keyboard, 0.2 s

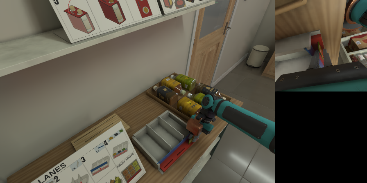R 253 726 459, -40 86 -33, 63 0 -78, 14. Camera 769, -4 63 78, 100 7 0

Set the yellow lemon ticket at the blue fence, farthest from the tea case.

> a2 r21
